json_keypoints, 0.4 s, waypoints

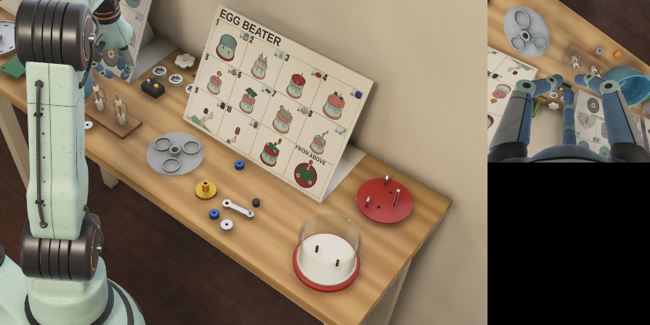R 360 277 194, 1 0 -100, 2 100 0, 22, tips 0 -19 146, 16 10 147, -16 10 147. Base. Camera -312 -646 1170, 50 41 -76, 64 -77 0
{"arm": {"points": [359.0, 277.2, 314.4, 359.3, 255.8, 194.5, 360.1, 298.0, 194.4], "thumb": [0.0, -19.0, 146.3], "index": [16.5, 9.7, 146.9], "middle": [-16.5, 9.7, 146.9]}, "base": [0.0, 0.0, 0.000]}

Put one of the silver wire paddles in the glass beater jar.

{"arm": {"points": [355.5, 298.2, 271.3, 355.9, 277.1, 151.3, 356.7, 319.4, 151.3], "thumb": [0.0, -18.9, 146.3], "index": [16.3, 9.2, 147.1], "middle": [-16.3, 9.2, 147.1]}, "base": [0.0, 0.2, 0.000]}
